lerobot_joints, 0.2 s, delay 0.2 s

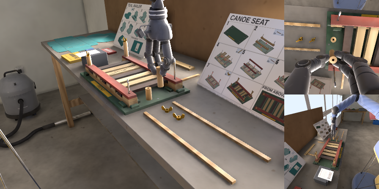R joints 124 40 -126 113 -69 18 68, 710 -254 937, -1 0 -100, 0 100 0, 8, tips 0 -16 176, 15 16 178, -15 12 178. Torso joints 593. Base. Camera 256 -957 1244, 42 80 -43, 86 -50 -8
{"j1.pos": 123.7, "j2.pos": 40.4, "j3.pos": -125.7, "j4.pos": 113.0, "j5.pos": -69.1, "j6.pos": 18.4, "j7.pos": 67.8, "grip.pos": 5, "thumb_x.pos": 0.0, "thumb_y.pos": -16.4, "thumb_z.pos": 176.1, "index_x.pos": 15.2, "index_y.pos": 16.4, "index_z.pos": 178.0, "middle_x.pos": -15.2, "middle_y.pos": 11.7, "middle_z.pos": 177.7, "t1.pos": 593.1, "forward.pos": 0.0, "left.pos": 0.0, "turn_left.pos": 0.0}

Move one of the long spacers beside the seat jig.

{"j1.pos": 121.4, "j2.pos": 40.3, "j3.pos": -126.8, "j4.pos": 113.3, "j5.pos": -67.1, "j6.pos": 15.7, "j7.pos": 68.3, "grip.pos": 0, "thumb_x.pos": 0.0, "thumb_y.pos": -6.6, "thumb_z.pos": 172.3, "index_x.pos": 15.2, "index_y.pos": 7.4, "index_z.pos": 175.0, "middle_x.pos": -15.2, "middle_y.pos": 3.7, "middle_z.pos": 174.7, "t1.pos": 593.6, "forward.pos": 0.0, "left.pos": 0.0, "turn_left.pos": 0.0}
